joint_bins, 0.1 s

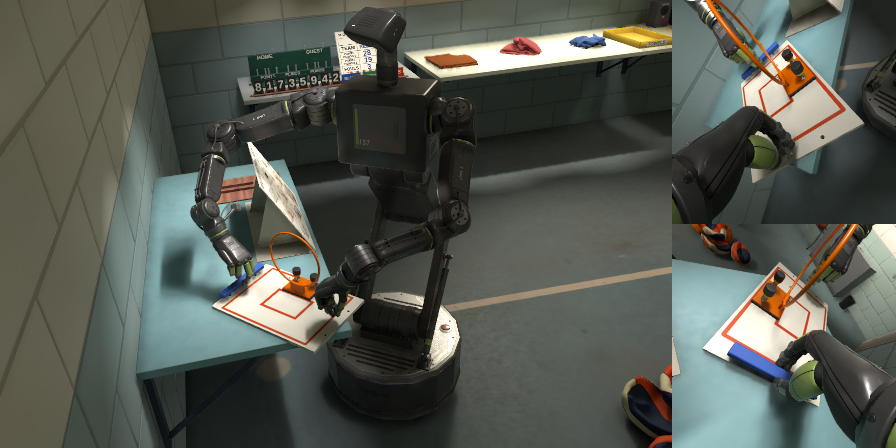R joints 65 60 -90 80 116 -52 -73, 464 -307 746, -2 -5 -100, 23 97 -5, 15, tips 14 31 124, 23 61 125, 6 62 125, -10 43 56, -22 41 51. L joints 51 11 -49 60 73 -79 -69, 524 24 753, 3 5 -100, 15 99 5, 0, tips 15 -43 124, 24 -51 125, 7 -52 125, -10 -41 60, -22 -40 55. Torso joints 380. Base. Camera 1588 556 1724, -78 -37 -51, -40 91 -6

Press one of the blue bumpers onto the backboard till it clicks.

128 128 128 128 128 128 128 1 128 128 128 128 128 128 128 128 128 128 128 128 128 128 128 128 128 128 128 128 128 128 1 128 128 128 128 128 128 128 128 128 128 128 128 128 128 128 128 128 128 128
